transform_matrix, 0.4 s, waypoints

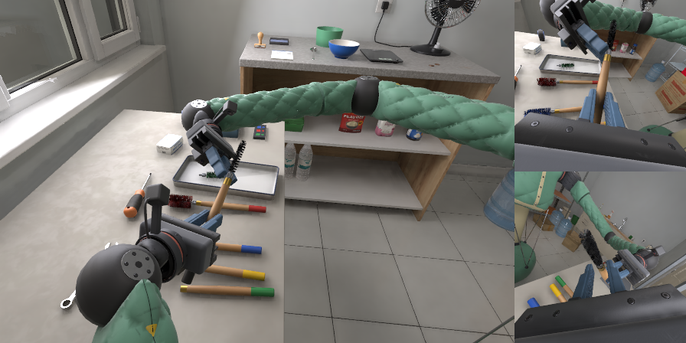R 816 -119 239, -56 82 -12, 47 43 77, 24. L 821 -35 199, -17 -91 -37, -98 19 0, 17. Camera 680 309 577, 14 -79 -59, -98 -20 4
right matrix: -0.682 0.470 -0.561 0.816 -0.376 0.433 0.819 -0.119 0.628 0.769 -0.119 0.239; gripper: 0.024
left matrix: -0.069 -0.982 -0.174 0.821 -0.360 0.187 -0.914 -0.035 0.930 -0.001 -0.366 0.199; gripper: 0.017

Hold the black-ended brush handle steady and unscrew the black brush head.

right matrix: -0.215 0.977 0.001 0.807 -0.263 -0.059 0.963 -0.123 0.941 0.207 0.269 0.233
left matrix: -0.069 -0.982 -0.174 0.821 -0.358 0.187 -0.915 -0.035 0.931 -0.001 -0.365 0.200; gripper: 0.000
